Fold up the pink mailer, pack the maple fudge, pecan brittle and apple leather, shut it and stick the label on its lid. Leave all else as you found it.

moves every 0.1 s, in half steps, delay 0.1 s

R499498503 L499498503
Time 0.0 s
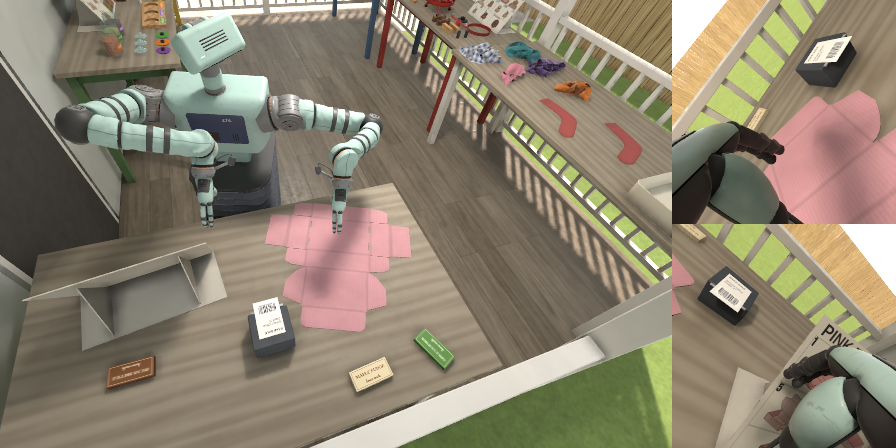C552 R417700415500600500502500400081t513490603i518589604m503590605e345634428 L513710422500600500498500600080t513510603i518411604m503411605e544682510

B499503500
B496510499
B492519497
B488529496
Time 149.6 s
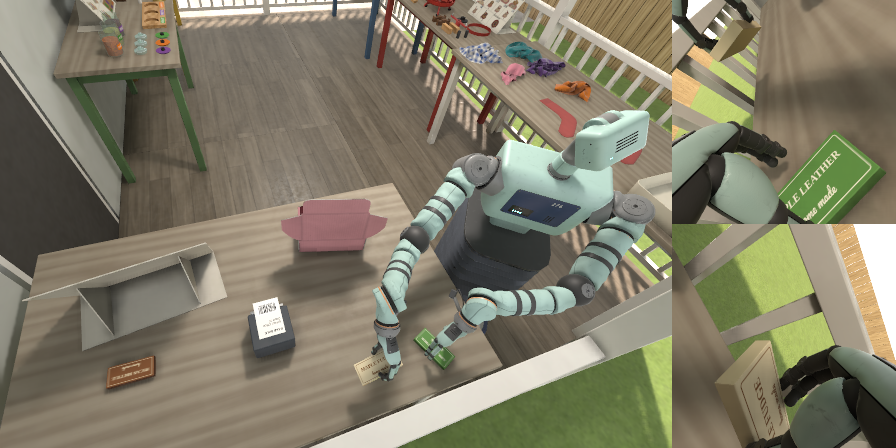C552 R543725311471595488539500408047t514507605i519570606m503564604e575704399 L593746331502600497576500565078t513506605i518415606m504415606e684699357

L501530502500502500500e495496503
L501528502i500502500m500504500e496496502
L503516501t500497499i500503499m500504499e496498502
L503506501t500497500m500504500e498500501
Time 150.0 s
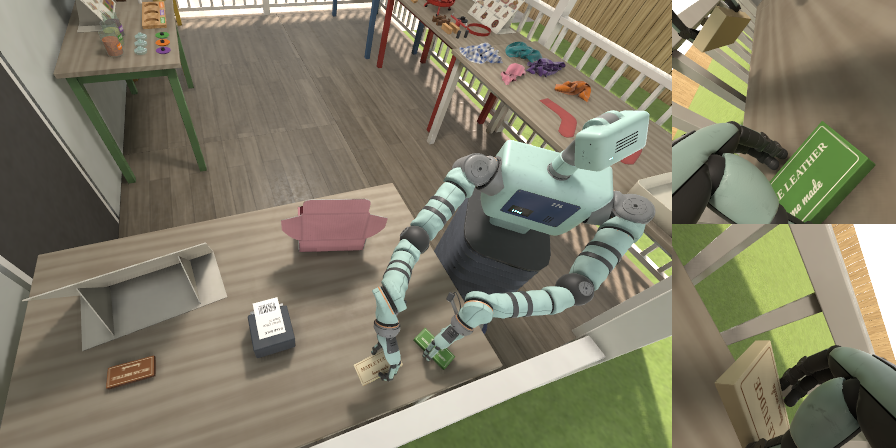C552 R542725311471595488539500408047t514507605i519570606m503564604e575704399 L593752331502600497577500564069t513501605i518419606m504420605e683699358

Lt500496500i500503500m500505500
Lt499495500i500505500m500505500
Li500505500m500505500
Lt500496500m500505500
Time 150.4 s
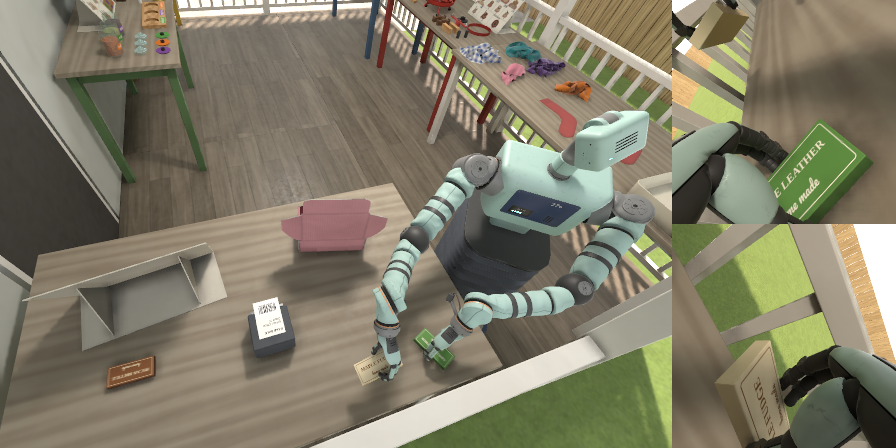C552 R543725311471595488539500408047t514507605i519570606m503564604e575704399 L593753331502600497577500564058t513496605i518424605m504426605e683699357

Lt500496500i500505500m500505500
Lt500496500i500505500m500505500
Lt500501500i500505500m499500500
Lt500500499i499500500m500501500
Lt500493500i500503500m500502499
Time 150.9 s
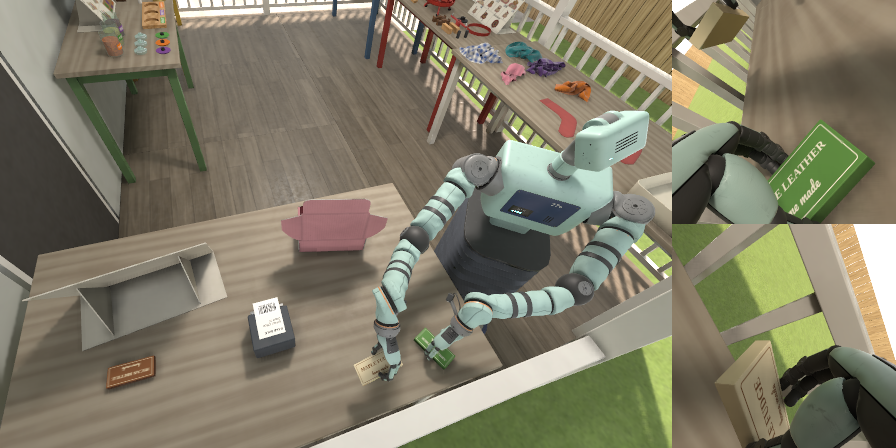C552 R542725311471595488539500408047t514507605i519570606m503564604e575704399 L593753331502600497577500564054t513496604i518428605m503429605e683699357

Lt501485499i500507500m500505499
Lt501481499i500510499m500506499
Lt501483499i500510499
Lt501482498i500512499m500508499
L503494501
L503490501e500488496
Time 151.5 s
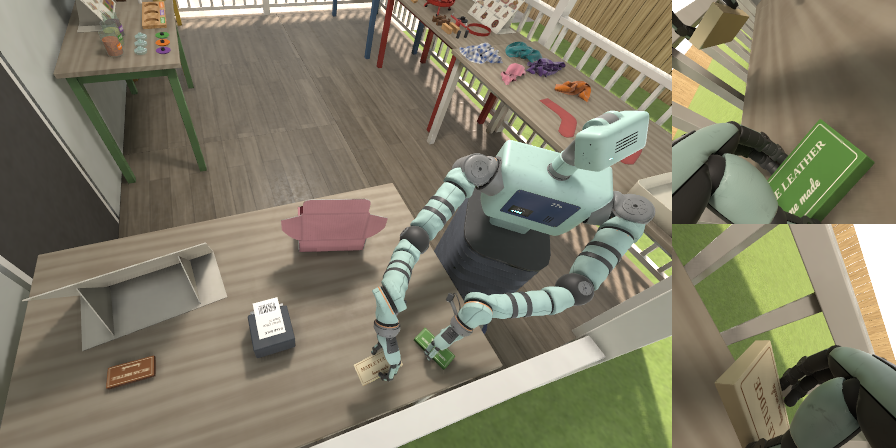C552 R543725311471595488539500408047t514507605i519570606m503564604e575704399 L593753331502600498577500564051t513493604i518429605m503430605e683699357

L503480501
L504468503
L502448504
L503430501
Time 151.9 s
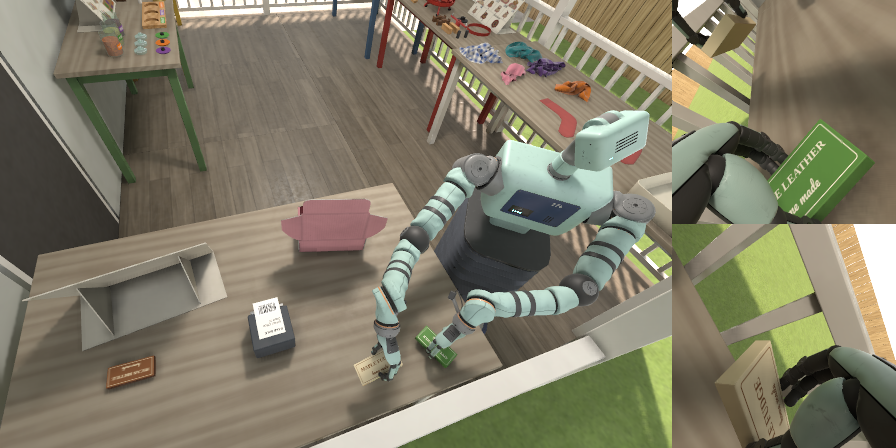C552 R542725311471595488539500408047t514507605i519570606m503564604e575704399 L593745331502600497577500564051t513493604i518430605m503430605e684695355

L503422501
L501424502
L501454502
L503484501
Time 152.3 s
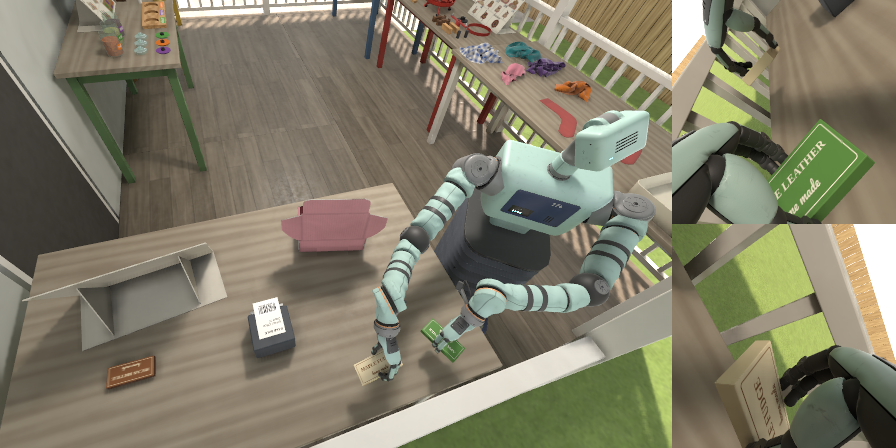C552 R543725311471595488539500408047t514507605i519570606m503564604e575704399 L593732331502600497577500564051t513493604i518430605m503430605e684689353

L503496501
hold
R504502503
R504530503
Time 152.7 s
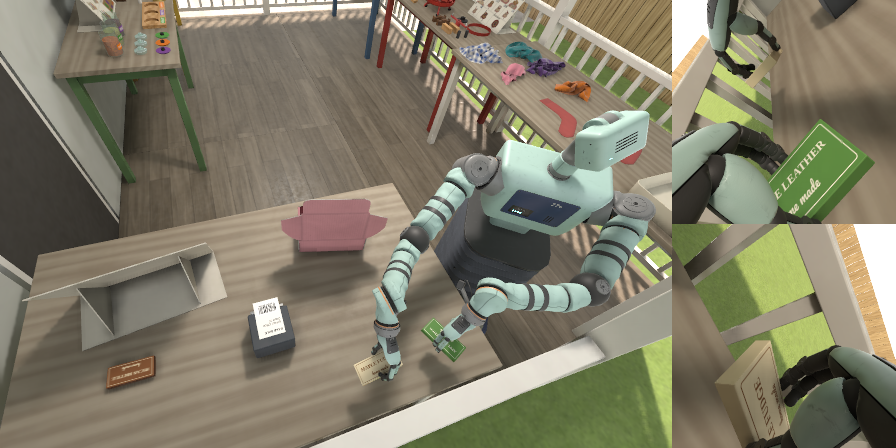C552 R543725311471595488539500408047t514507605i519570606m503564604e575704399 L593731331502600497577500564051t513493604i518430605m503430605e684689353

R501562502
R501578502
R503580501
R504564503
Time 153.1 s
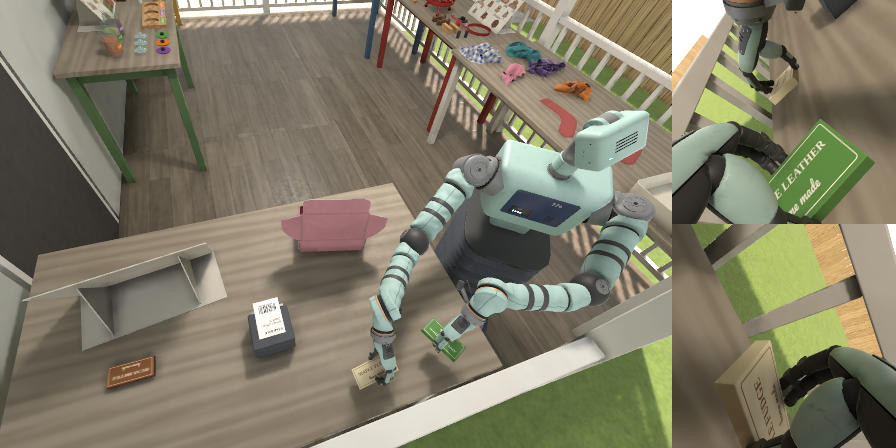C552 R542739311472595488539500408047t514507605i519570606m503563604e576709400 L593731331502600498577500564051t513493604i518430605m503430605e684689353

R504546503
R504536503
R502530504t503516499i498485498 Lt500482498
R501518502
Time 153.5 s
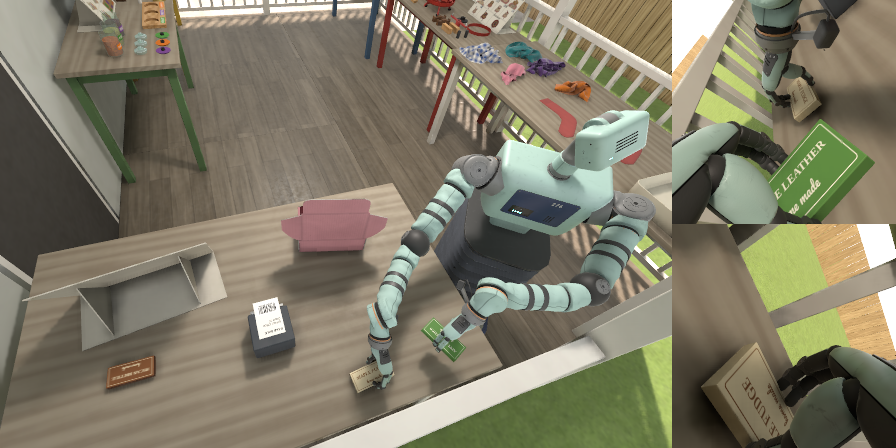C552 R543751311471595487539499408047t514507605i518570606m503563603e578712401 L593731331502600497577500564051t513493604i518430605m503430605e684689353

hold
hold
hold
Rt501513499i499490499
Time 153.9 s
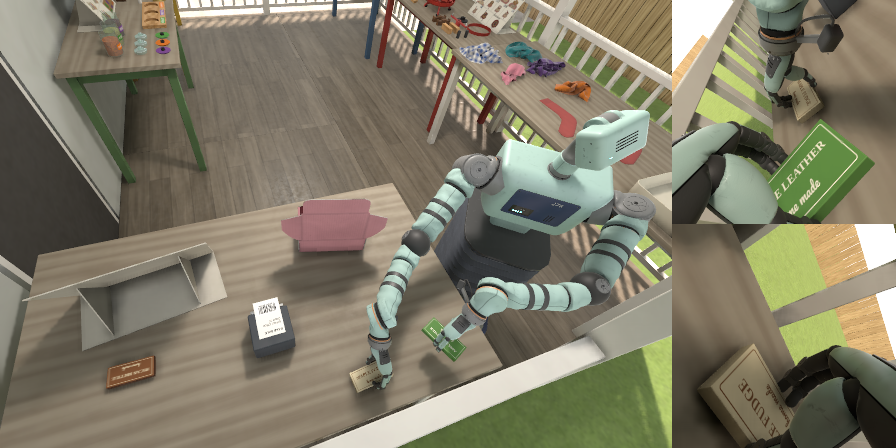C552 R543751311471595487539499408047t514506605i517569605m503563602e578712401 L593731331502600497577500564051t513493604i518430605m503430605e684689353

Rt500505500i500497500m500500501
Rt500499500i500501500m500501500
Rt500499500i500502500m500502500
Rt500499500i500502500m500503501
Rt500498500i500503500m500504501
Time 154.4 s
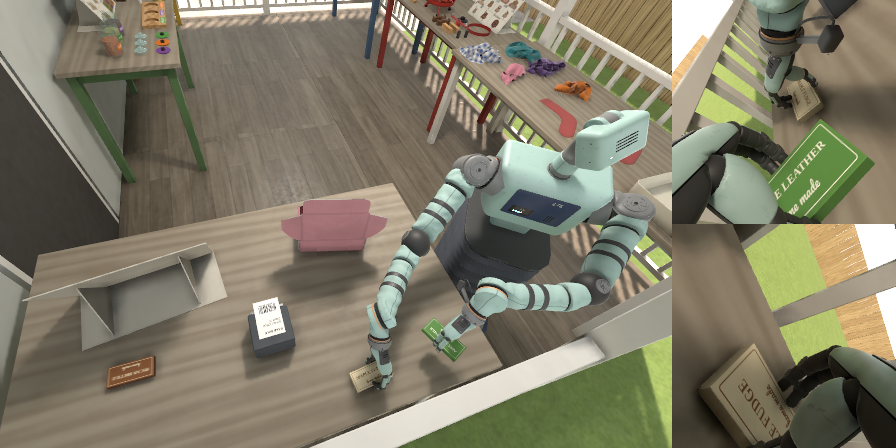C552 R543751311471595487539499408051t514503605i518571605m502563601e578712401 L593731331502600497577500564051t513493604i518430605m503430605e684689353

Rt500495500i500506500m500510503
Rt499493500i500508500m501518503
Rt499496500m501520503
Rt499499500m502521503
Rm502521503
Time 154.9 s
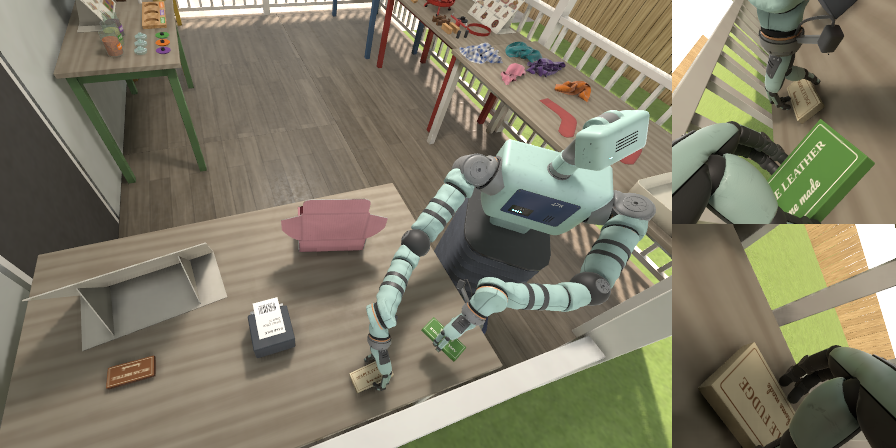C552 R542751311471595487538499408064t513497605i518579605m503570602e578712401 L593731331502600497577500564051t513493604i518430605m503430605e684689353

Rt500501500m501503501
Rm499496501
R502498504t500501500m499492500
R501502502
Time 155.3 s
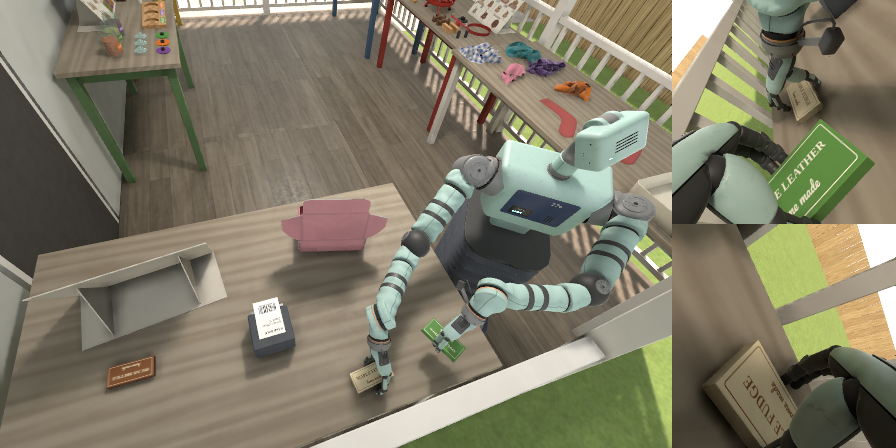C552 R543752311471595488539500408071t513498605i518579605m504585605e578712401 L593731331502600497577500564051t513493604i518430605m503430605e684689352

R503502501
hold
R504498503
hold
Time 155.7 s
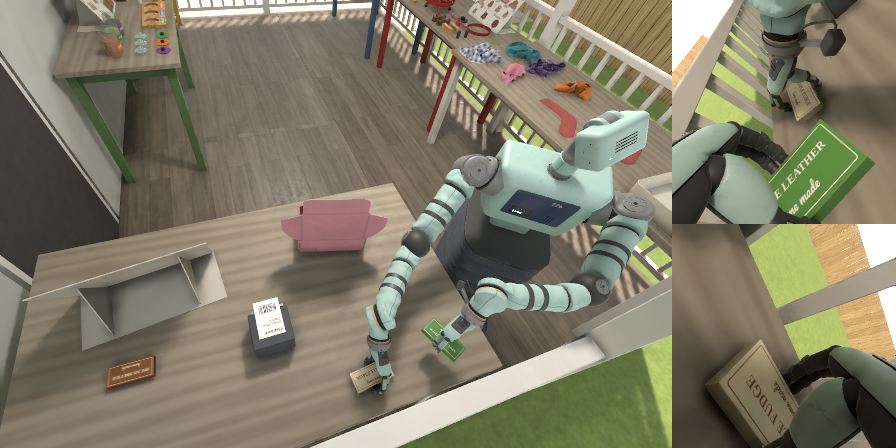C552 R543753311471595488539500408068t513499605i517580605m503580605e578712401 L593731331502600497577500564051t513493604i518430605m503430605e684689353

hold
Rt500502500i500497500m500497500
Rt500504500i500495500m500495500
Rm500495500
Rt500504500i500495500m500495500
Rt500504500i501494500m500495500
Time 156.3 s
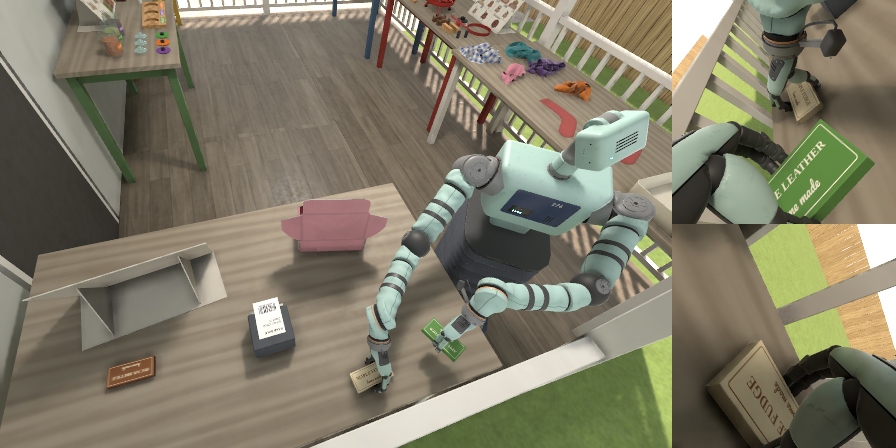C552 R543753311471595488539500408061t513503605i517576605m503575605e578712401 L593731331502600497577500564051t513493604i518430605m503430605e684689353

Rm500495500
Rt499503500i500494500m500495500
Rt499500500i500494500m500501500
Rt500499500i500494500m500501500
Ri500499500m500499500
Rt500507500i500496500m500497500
